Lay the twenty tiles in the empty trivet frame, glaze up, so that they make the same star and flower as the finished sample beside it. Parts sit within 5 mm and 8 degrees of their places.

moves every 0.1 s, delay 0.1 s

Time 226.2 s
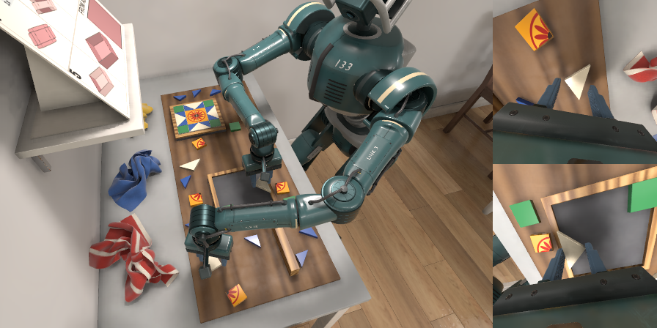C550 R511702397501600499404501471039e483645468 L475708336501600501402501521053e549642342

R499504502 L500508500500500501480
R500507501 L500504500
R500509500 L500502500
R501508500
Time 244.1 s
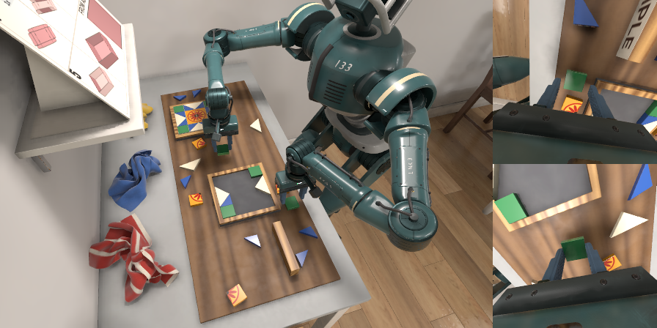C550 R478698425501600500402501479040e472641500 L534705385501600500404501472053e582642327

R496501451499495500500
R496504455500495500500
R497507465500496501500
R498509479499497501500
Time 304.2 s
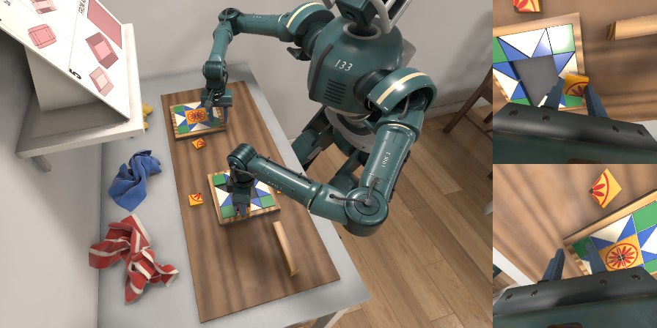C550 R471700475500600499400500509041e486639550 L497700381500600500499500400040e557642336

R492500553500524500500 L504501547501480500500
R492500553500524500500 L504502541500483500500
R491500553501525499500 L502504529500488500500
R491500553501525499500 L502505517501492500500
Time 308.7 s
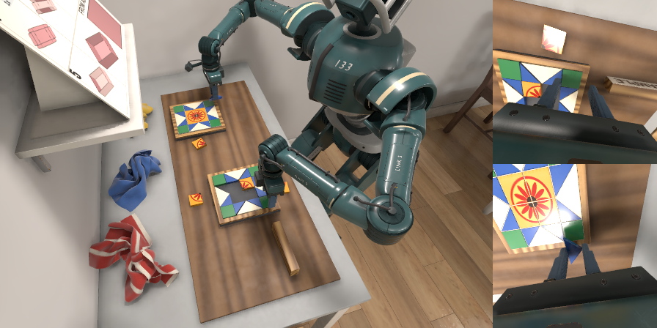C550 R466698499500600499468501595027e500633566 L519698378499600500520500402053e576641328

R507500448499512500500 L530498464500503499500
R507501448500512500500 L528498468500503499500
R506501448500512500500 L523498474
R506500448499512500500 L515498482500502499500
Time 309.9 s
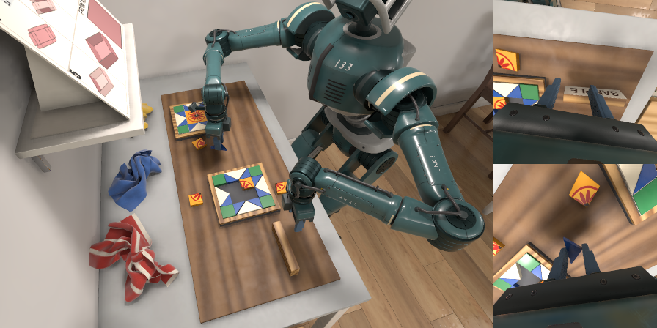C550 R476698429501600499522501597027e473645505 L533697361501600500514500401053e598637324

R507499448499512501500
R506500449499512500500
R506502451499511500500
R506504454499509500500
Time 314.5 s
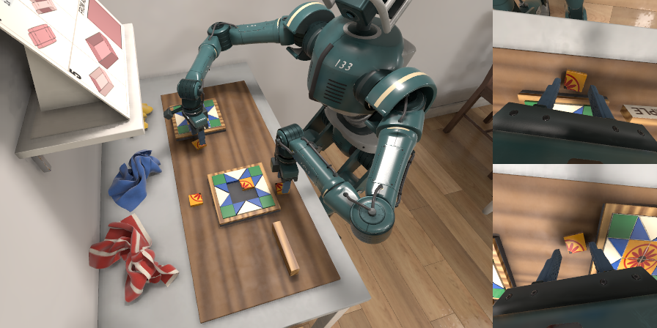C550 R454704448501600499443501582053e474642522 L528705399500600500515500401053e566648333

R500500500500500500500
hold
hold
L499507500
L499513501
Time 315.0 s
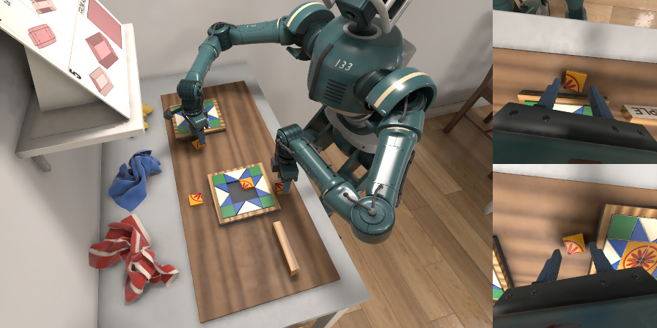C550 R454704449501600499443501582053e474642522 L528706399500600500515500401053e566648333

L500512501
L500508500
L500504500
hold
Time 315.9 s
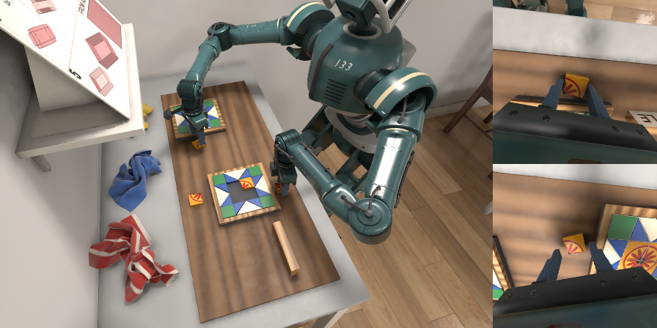C550 R454704449501600499443501582053e474642522 L528710399501600500515500401040e566650334

hold
hold
L500500500500500500490
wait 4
L500492500
L498483500
L490473497500498500500
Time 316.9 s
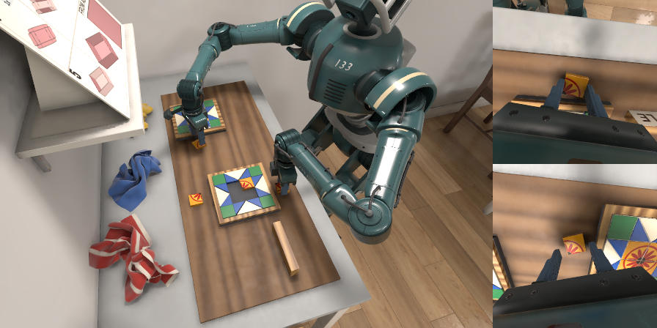C550 R454704448501600499443501582053e474642522 L528707399501600501515500401040e565649334

L480468494500496500500
L465476489500495500500
L454490486500494500500
L453501486500494500500e484497508
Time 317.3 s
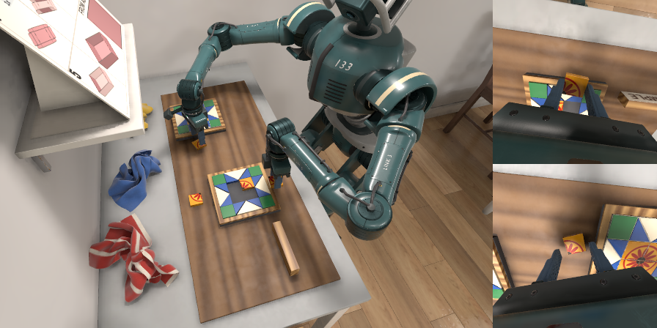C550 R454704449500600499443501582053e474642522 L519697396500600500520500402040e562644334

L460508487500495501500e486498508
L474512491500496501500
R500499500 L488513496500497501500
L496509499
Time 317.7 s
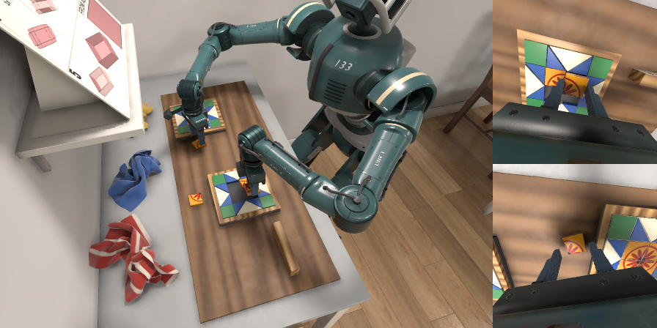C550 R454704449501600499443501582053e474642522 L502700391501600501528501404040e555645338

hold
hold
hold
L500502499499500500500
L500504499
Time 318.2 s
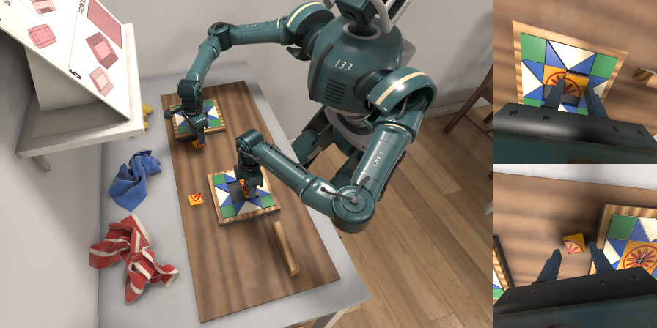C550 R454704449501600499443501582053e474642522 L501702391500600501529501404040e555645338

L501506500
L501507500
L501506500
L502504501
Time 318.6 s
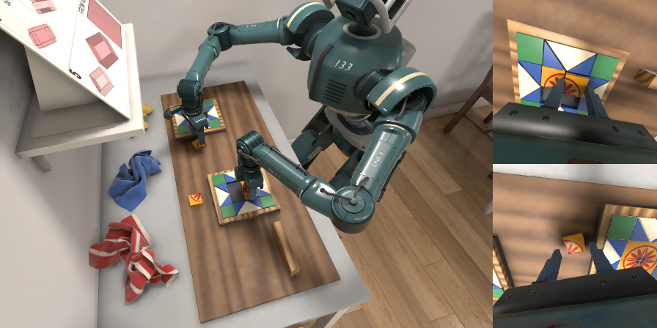C550 R454704449501600499443501582053e474642522 L501705391500600500529500404040e555646338

L501502501
L500502500
hold
hold
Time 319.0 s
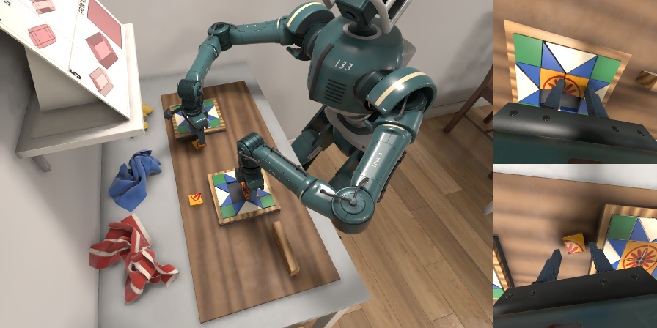C550 R454704449501600499443501582053e474642522 L502706391500600500529500404040e556647338

hold
L500500500500500500514
L500500500500500500505
hold
hold
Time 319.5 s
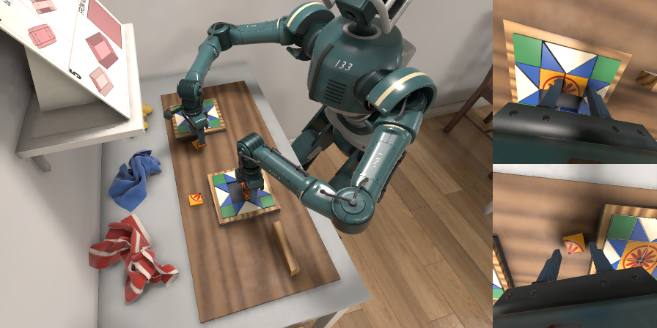C550 R454704449501600499443501582053e474642522 L502706391500600500528500404045e556647338

L500496500
L500489500
L489486499500500500508
L471489499
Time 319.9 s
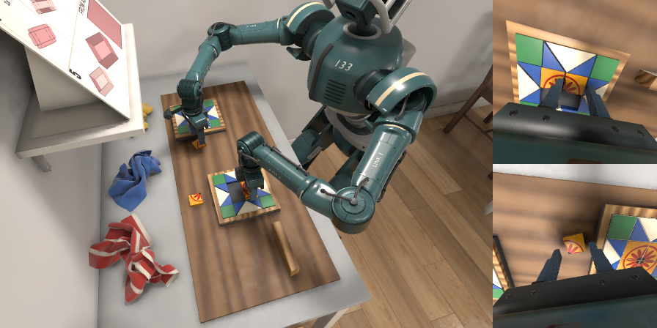C550 R454704449501600499443501582053e474642522 L501703391500600500528500404045e554645339

L457494498
L450497498500501500500
L447499497
L446500497500501500500e469492532
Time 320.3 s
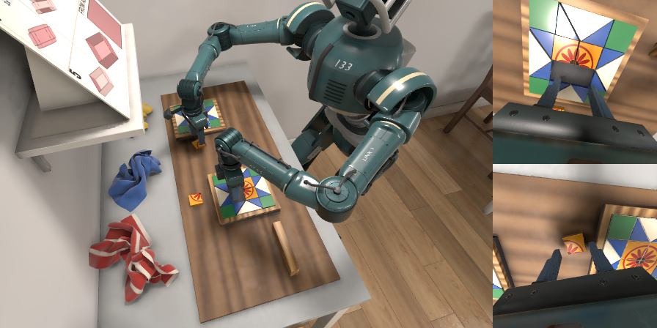C550 R454704449500600499443501582053e474642522 L482700390501600501528500404053e542644349

L449502497500501501500
L454505498500501501500
L465509498500501501500
L479511499
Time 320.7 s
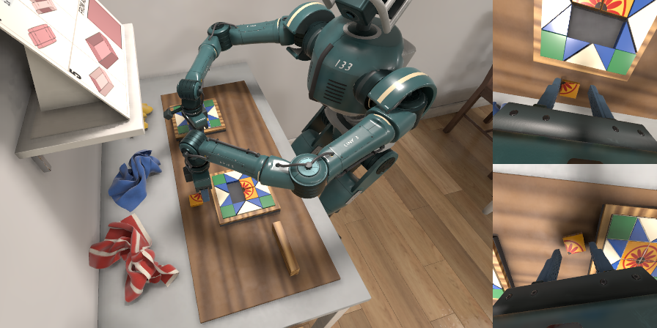C550 R454704449500600499443501582053e474642522 L461702389501600501527501404053e530642365

L491510499
L497505499
hold
hold
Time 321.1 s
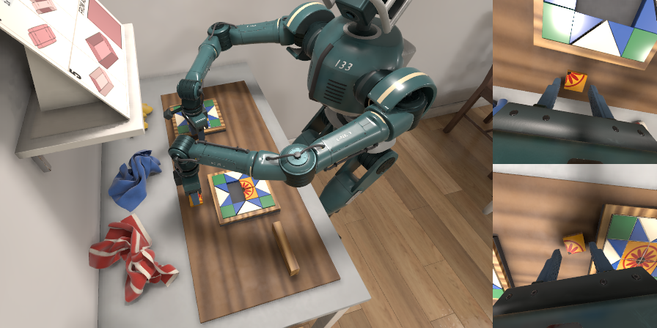C550 R454704449501600499443501582053e474642522 L457705389500600501526501403053e529643367

hold
L500508499
L499514499
L499513499
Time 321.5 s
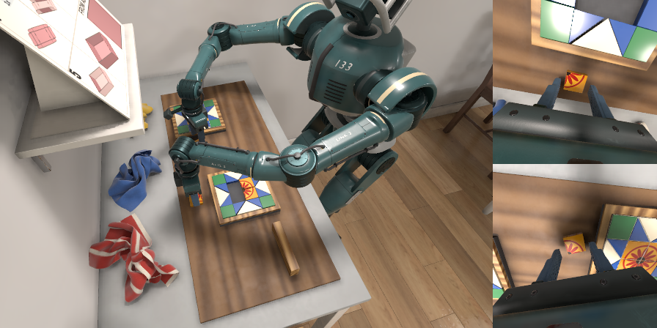C550 R454704449501600499443501582053e474642522 L457708388500600501526501403053e529645368

L500509499
L500504500500501500500
L500501500
hold
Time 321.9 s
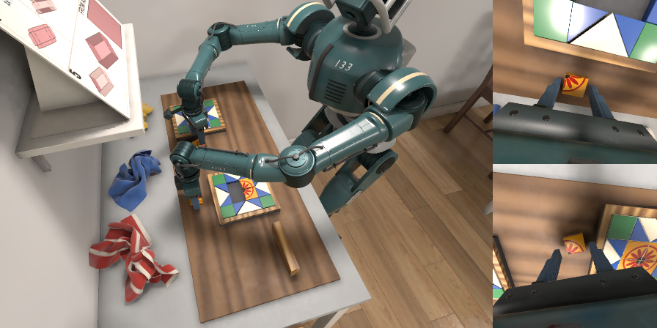C550 R454704449501600499443501582053e474642522 L457710388500600501525501403053e529646369

L500500500500500500480
hold
hold
hold
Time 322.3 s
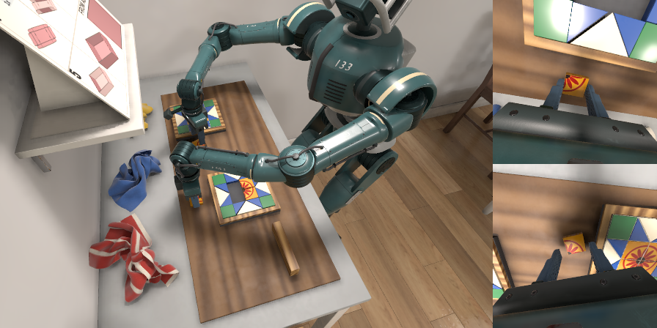C550 R454704449501600499443501582053e474642522 L457710388500600501525501403040e529646369

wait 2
L501493500500500500490
L503485500
L517482500500499500500
L534484500e521495462
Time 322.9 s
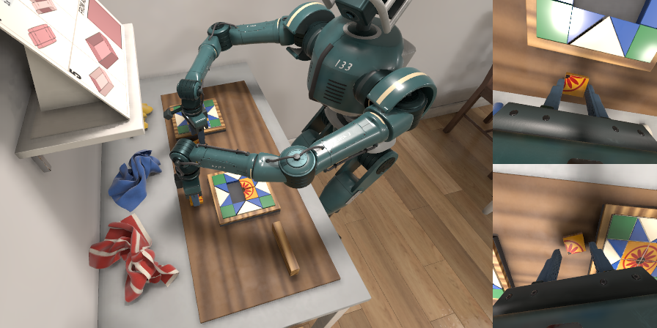C550 R454704449501600499443501582053e474642522 L458706388500600501526501403040e531644364

L546489499500499500500e528497457
L552495500e531502461
L551499500500499499500e531503467
L545500500
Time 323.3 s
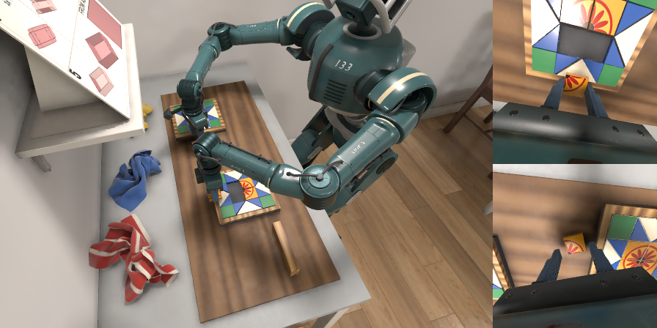C550 R454704449501600499443501582053e474642522 L478702388499600500527500404040e544644347

L533500500
L520500500
L510501500
hold
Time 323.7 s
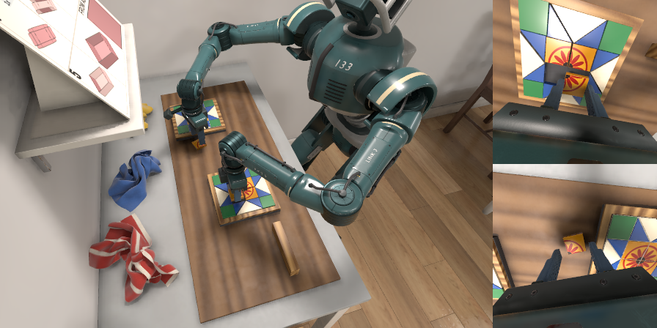C550 R454704449501600499443501582053e474642522 L491702388500600500527500404040e550645342

L500500500
hold
R500502500 L499500500500499500500
R500509500 L499502500
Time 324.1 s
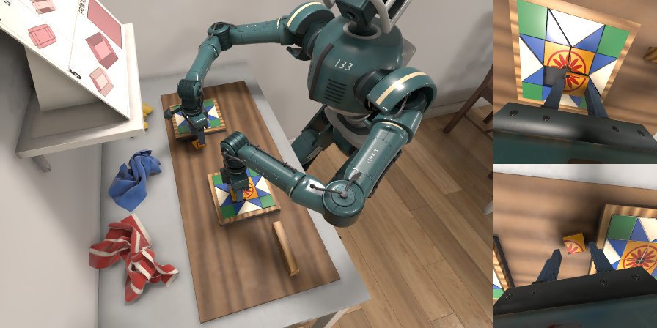C550 R454704449500600499443501582053e474642522 L491702388500600500528500404040e550645342

R500516500500499500500 L499503500501500501500
R500515500 L499505500
R500510500500500500480 L500506499
R500505500 L500506499
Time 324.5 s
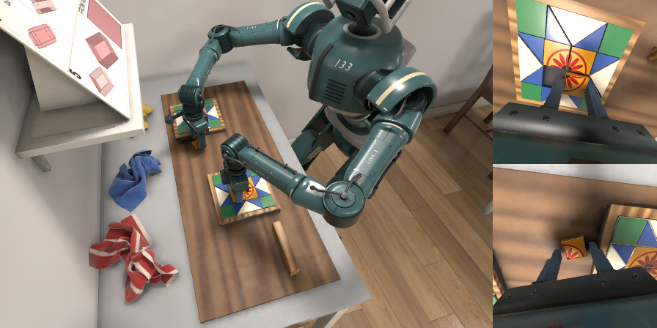C550 R454710449501600499442501582052e475645521 L491704388499600501528501404040e551646342

L500504499
L501502499
L501502500
L500501500
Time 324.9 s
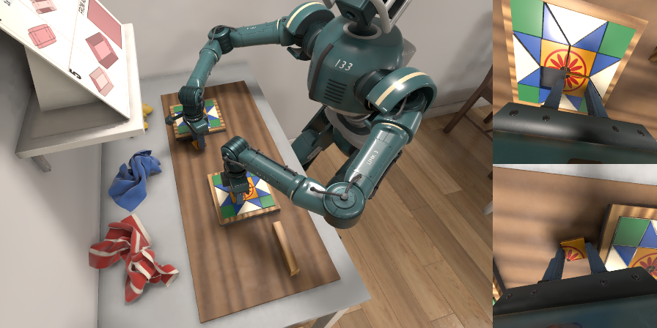C550 R454710449501600499442501582040e475645521 L491705388499600501528501404040e551646341

hold
R500500500500500500490
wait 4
L500500500500500500515
L500500500500500500505
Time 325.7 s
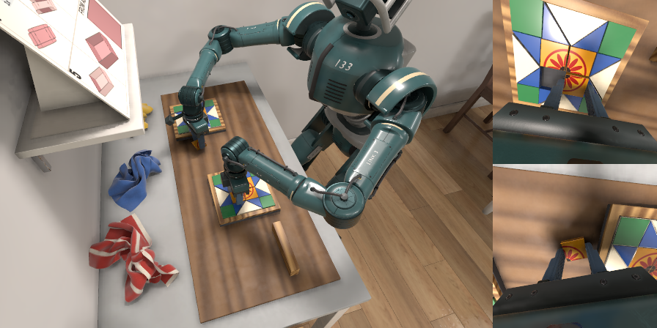C550 R454710449501600499442501582040e475645521 L491706388499600501528501404042e551646341

hold
hold
R500497500 L500496500
R500490499 L501489500
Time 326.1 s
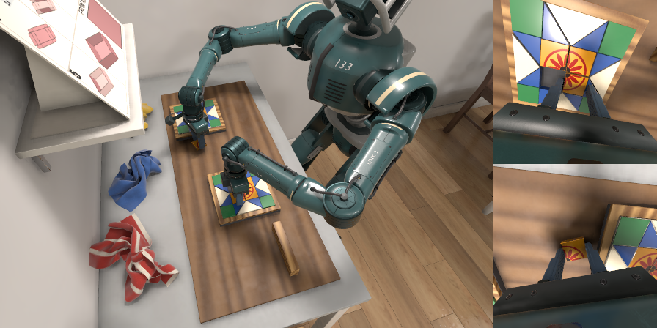C550 R454710449501600499442501582040e475645521 L491705388499600501528501404045e551646341

R504484493500501500500 L508483494500500500525
R512482481500503500500 L521480484
R520485469501505500500 L533480476500501500500
R525492463501506500500 L539482472500502499500e539486475
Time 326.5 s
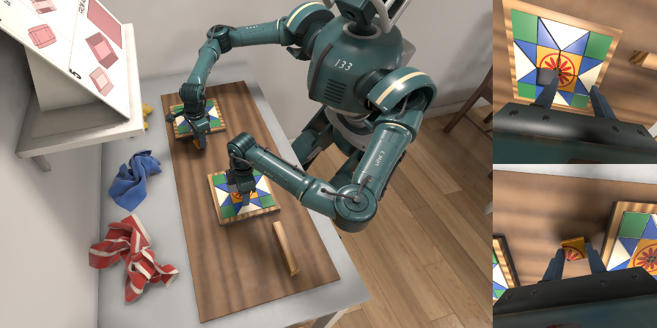C550 R459703441501600499446501584040e473643515 L499697382499600501527501404068e560642335

R526498460500507500500e497500465 L541483470500503499500
R526499459499507500500 L542482469500503499500
R527499458499507500500 L542482469500502499500
R527500459500508500500 L541483469500502499500
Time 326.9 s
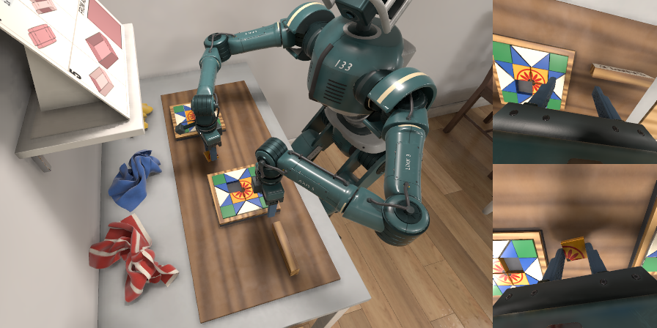C550 R471702423501600499455501589040e473644499 L518689368500600501524501403070e581637326

R527500459500508500500 L540484470499502499500
R527500459500507500500 L537485473499502499500
R525500461500507500500 L530488479500502499500
R523499464499506500500 L519492485
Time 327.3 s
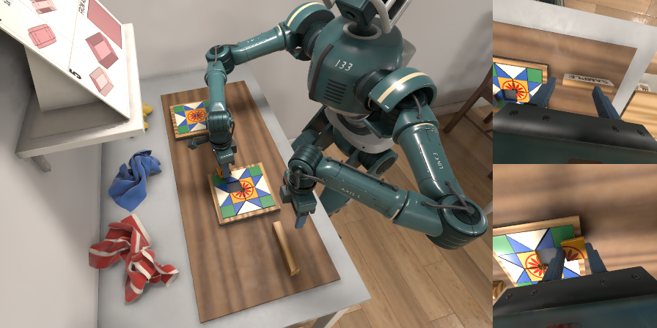C550 R483702405501600500466500594040e477645481 L533682357500600500521500402070e601632324

R519499471499505500500 L510496492
R513500481 L504498497
R507500490500502500500
L500500500
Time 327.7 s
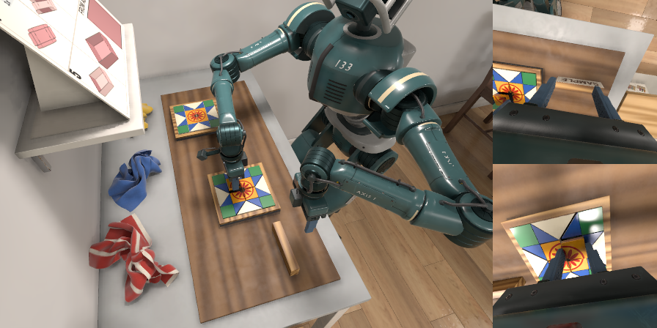C550 R489702396501600499471501596040e480645472 L536681355500600500520500402070e605632324

hold
hold
R499502500
R499504500499499500500
R500506500
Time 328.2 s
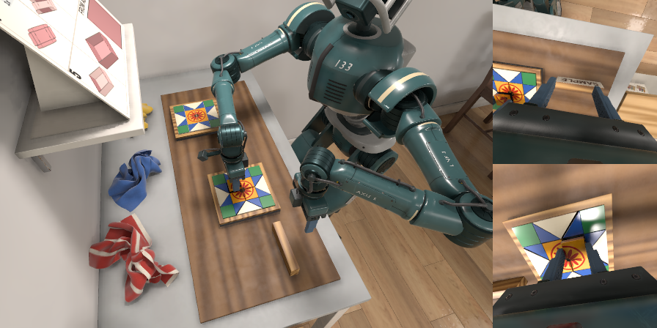C550 R489702396501600499471501596040e481646472 L536681354501600500520500402070e605632324

R500507501
R500507500
R500505500
R500502500
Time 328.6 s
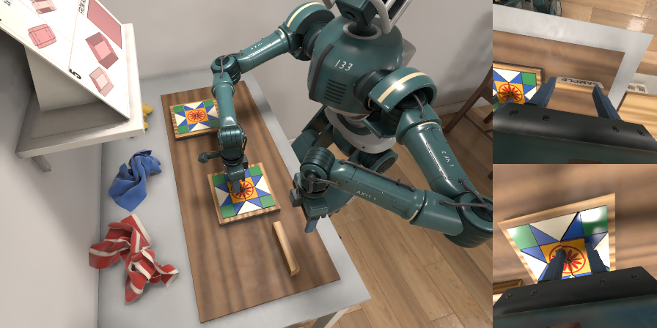C550 R489705396501600499471502596040e481647472 L536681355501600500520500402070e605632324

hold
hold
R500500500500500500514
R500500500500500500505
hold
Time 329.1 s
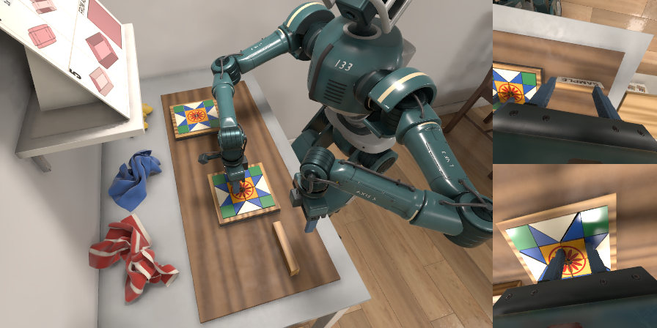C550 R489706396501600498471502596046e481647472 L536681355501600500520500402070e605632324

hold
R500496500
R500489501
R501483510500498500525
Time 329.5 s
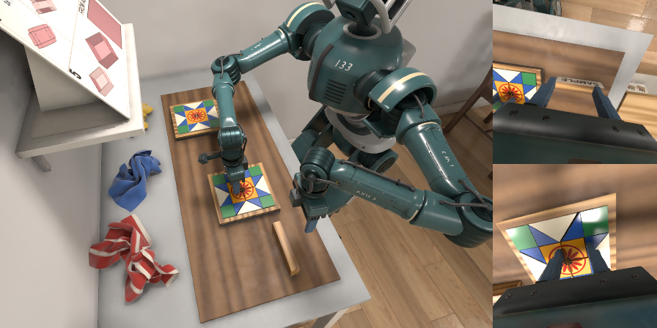C550 R489704396501600499471502596045e481646472 L536681355501600500520500402070e605632324

R502480526500494500500
R504480540500489500500
R505481547500485500500
R505482550501483500500
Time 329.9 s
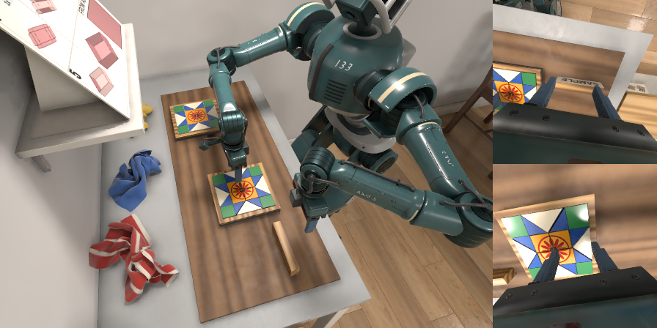C550 R490696409501600498459502591069e475642487 L536681355501600500520500402070e605632324

R505483551501482500500
R505483551501482500500
R505483551501483500500
R505483548501484500500
